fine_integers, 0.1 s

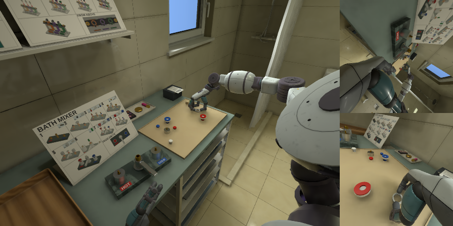R 794 -523 807, -17 21 -96, 78 63 0, 16, tips 24 32 133, 26 83 135, 8 54 83. L 503 179 972, 7 -85 52, -45 44 78, 119, tips 21 14 152, 30 -130 154, 6 -130 154. Base. Camera 236 388 1504, 56 -61 -56, -75 -67 -1
79400,-52269,80743,-12480,-26079,-1695,1611,2448,3213,13316,2562,8280,13490,842,5447,8282,50291,17858,97249,10151,-1715,4581,11900,2140,1356,15193,2991,-12961,15359,576,-13012,15448,0,0,0

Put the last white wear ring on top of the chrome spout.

79401,-52268,80743,-12480,-26079,-1700,1227,2432,3428,13229,2578,7945,13379,840,5441,8133,50302,17830,97214,10151,-1712,4580,11900,2136,1350,15194,2991,-12959,15360,574,-13010,15448,-13,-6,0
